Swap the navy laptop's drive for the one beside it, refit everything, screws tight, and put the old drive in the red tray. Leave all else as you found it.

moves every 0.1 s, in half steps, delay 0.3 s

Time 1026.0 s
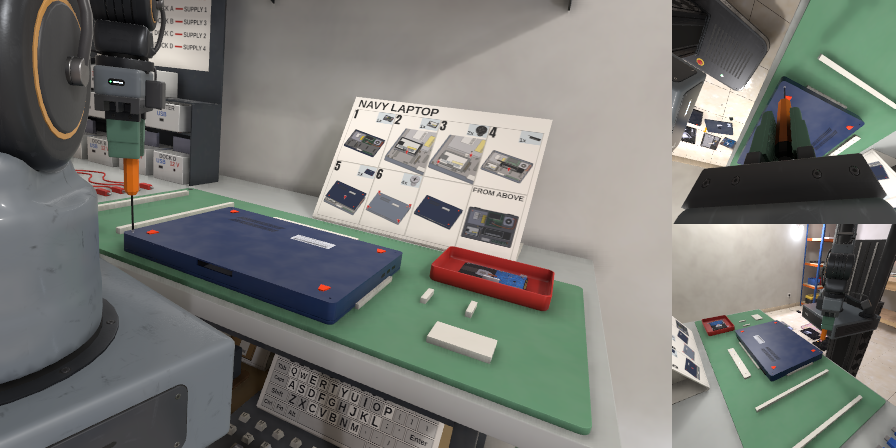C516 R432529406501600500503500600018e444428340

R505506504500616500500
R504506503500576500500
R503506501500530500500
hold
R500506500
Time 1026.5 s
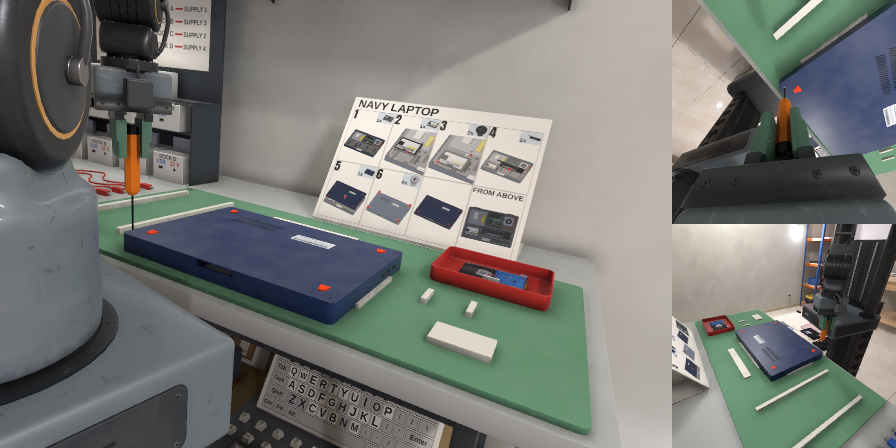C516 R433529408501600500589500546018e444428341

hold
R500500500
R500494500500492500500
R499494498500450500500
R495496496500406500500
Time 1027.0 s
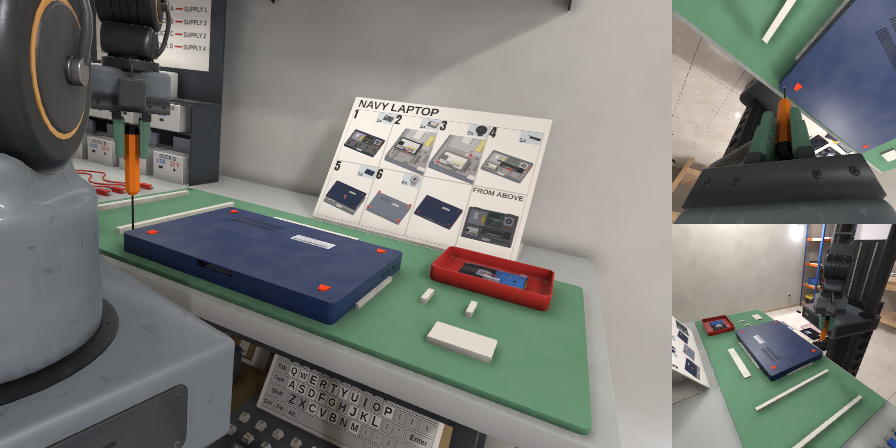C516 R433529408501600500591500541018e444428341

R494500494500382500500
R496500493500378500500
R499500494500378500500
R501500493500378500500
R501500493499378498500
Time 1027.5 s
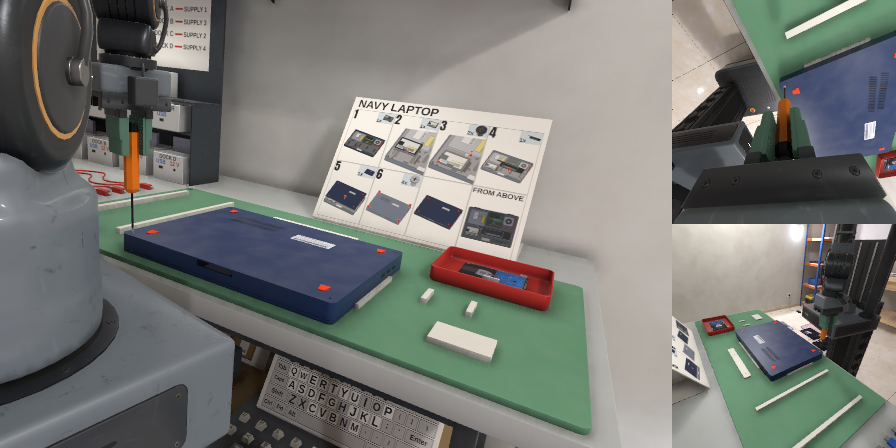C516 R432528407500600500545500589018e444428339

R503500494499378498500
R504498495500376500500
R507498496500376500500
R507500496500378500500
R507500496499378498500
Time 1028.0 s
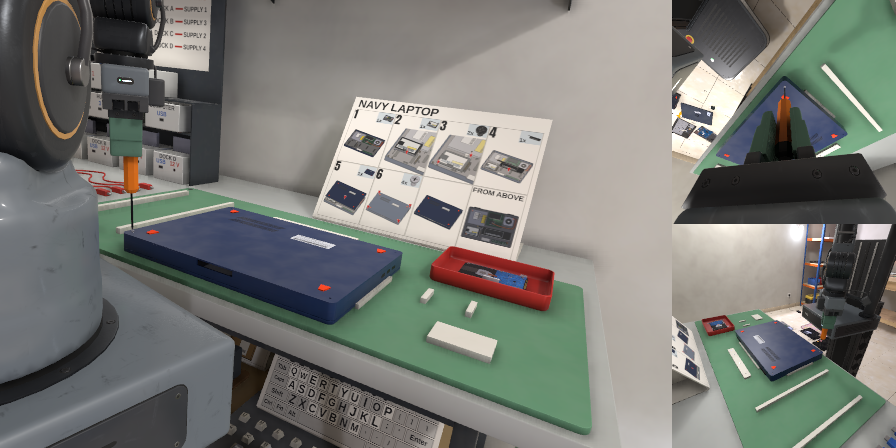C516 R432528405501600500440500580018e445427338

R506500499499376498500
R507500501500376500500
R506500503500378500500
R506500503500378500500
R505500504499376498500
